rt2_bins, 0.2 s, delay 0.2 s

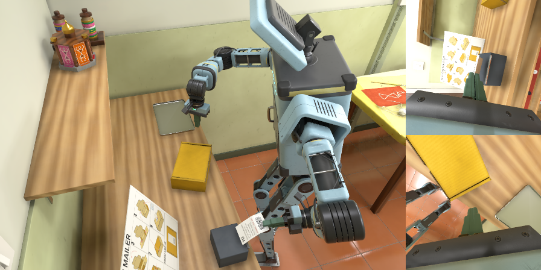R 429 -72 172, 0 0 -100, 95 -31 0, 0. L 127 428 149, 96 10 -26, -26 -4 -97, 0. Base. Camera 297 1010 1095, 7 -74 -67, -100 -9 0

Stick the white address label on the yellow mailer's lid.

0 128 128 128 128 128 128 255 128 128 128 128 128 128 255 128 128 128
